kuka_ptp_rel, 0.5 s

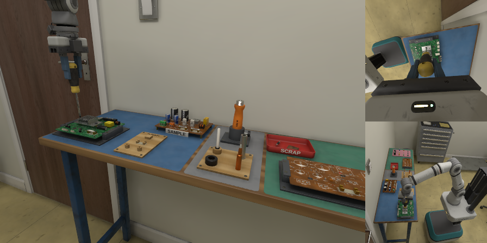R joints -11 24 87 1 68 111, 606 106 200, 0 1 -100, 98 -19 0, 33. Torso joints 402. Base. Camera 11 -457 294, 91 26 -33, 28 -96 2

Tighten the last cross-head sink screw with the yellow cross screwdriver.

PTP_REL {A1 -0.05, A2 -0.31, A3 -1.27, A4 0.03, A5 1.99, A6 -30.55}
GRIP(23.8)
